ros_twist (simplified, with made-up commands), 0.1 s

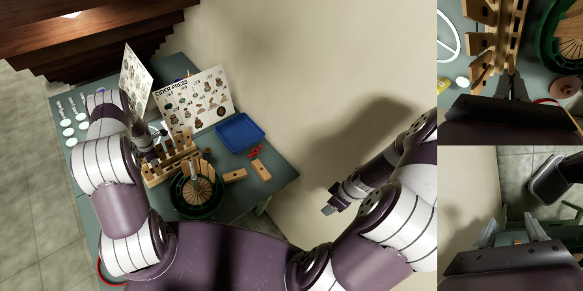R 339 -341 216, 0 0 -100, -78 63 0, 60. L 422 386 161, 0 0 -100, -72 -69 0, 11. Base. Camera 14 14 973, 55 11 -83, 19 -98 0

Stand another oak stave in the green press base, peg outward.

right_twist: {linear: {x: 0.000, y: 0.000, z: 0.000}, angular: {x: 0.00, y: 0.00, z: 0.00}}
right_gripper: {position: 0.060}
left_twist: {linear: {x: 0.000, y: 0.000, z: 0.133}, angular: {x: 0.00, y: 0.00, z: -0.09}}
left_gripper: {position: 0.000}
cmd_vel: {linear: {x: 0.000, y: 0.000}, angular: {z: 0.00}}
